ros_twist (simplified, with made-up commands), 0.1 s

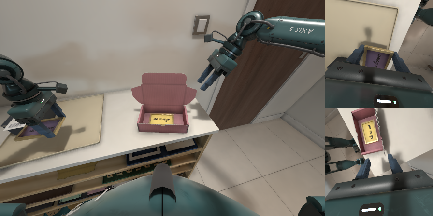R 510 -161 196, -1 45 -89, 100 -5 -4, 50. L 369 385 112, 1 2 -100, -98 -21 -1, 79. Base. Head 0 43. Camera 112 0 432, 73 0 -68, 0 -100 0

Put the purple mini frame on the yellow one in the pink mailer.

right_twist: {linear: {x: 0.000, y: 0.000, z: 0.000}, angular: {x: 0.00, y: 0.00, z: 0.00}}
right_gripper: {position: 0.050}
left_twist: {linear: {x: 0.087, y: -0.243, z: 0.019}, angular: {x: -0.08, y: -0.06, z: -0.29}}
left_gripper: {position: 0.066}
cmd_vel: {linear: {x: 0.000, y: 0.000}, angular: {z: 0.00}}
head: {pan: 0.00, tilt: 0.00}
